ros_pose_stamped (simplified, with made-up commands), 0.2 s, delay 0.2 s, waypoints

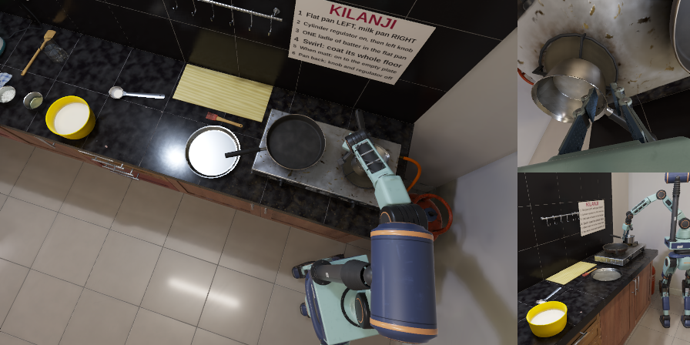R 190 575 997, 32 16 -93, -70 70 -12, 30. Base. Camera -304 196 2244, 5 28 -96, 98 -19 0
pose: {position: {x: 0.1897, y: 0.5752, z: 0.9967}, orientation: {x: -0.384, y: 0.905, z: 0.011, w: 0.182}}
gripper: {position: 0.0301}
base: {forward: 0.0000, left: 0.0000, turn_left: 0.000}

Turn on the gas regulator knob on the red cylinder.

pose: {position: {x: 0.1897, y: 0.5752, z: 1.0168}, orientation: {x: -0.387, y: 0.905, z: 0.011, w: 0.176}}
base: {forward: 0.0003, left: -0.0002, turn_left: 0.000}
